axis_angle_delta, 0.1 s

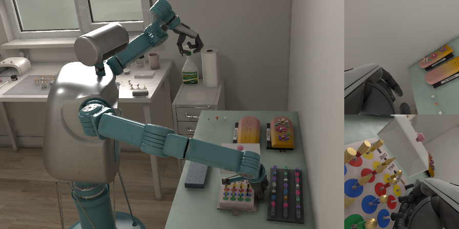R 664 -466 -3, 24 -10 -97, 38 92 0, 0, tips 17 35 106, 19 55 107, 6 43 73. L 515 83 336, 0 0 -100, -100 0 0, 7, tips 18 -31 106, 18 -63 108, 7 -43 74. Base. Camera 338 -1524 879, 4 89 -45, 99 -9 -9

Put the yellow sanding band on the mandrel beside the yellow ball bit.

right position: 0.0 0.0 0.5; gripper: 0.0; thumb: 0.1 0.2 -0.1; index: 0.1 -0.2 -0.1; middle: 0.0 0.0 -0.3
left position: 0.0 0.0 0.0; thumb: 0.0 0.0 0.0; index: 0.1 0.0 0.0; middle: 0.0 0.0 0.0
base: 0.0 0.0 0.0
